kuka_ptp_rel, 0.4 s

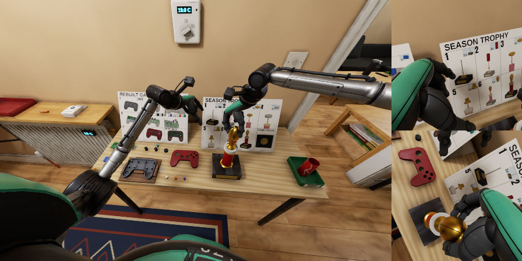R joints 100 30 -100 90 93 -69 19, 482 -41 272, -29 -23 -93, 68 63 -37, 41, tips 15 16 124, 24 72 125, 6 72 124, -10 43 56, -22 42 51. L joints 29 24 -17 108 38 -75 47, 547 105 280, 7 -58 -81, -99 -13 0, 59, tips 15 4 124, 15 -96 125, 6 -44 74, -10 -40 66, -21 -39 59. Torso joints 346. Base. Camera 97 19 631, 70 17 -70, 23 -97 -1

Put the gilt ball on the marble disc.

R: PTP_REL {A1 4.32, A2 -1.75, A3 -4.69, A4 3.09, A5 -5.86, A6 -7.79, A7 54.66}
R: GRIP(26.1)
R: SET_index({index_x 0.3, index_y 1.2, index_z 0.5})
R: SET_middle({middle_x -0.4, middle_y 1.1, middle_z 0.2})
L: PTP_REL {A1 0.14, A2 0.00, A3 0.01, A4 0.13, A5 0.00, A6 -0.19, A7 0.10}
L: GRIP(58.4)
SET_torso({t1 -1.1})
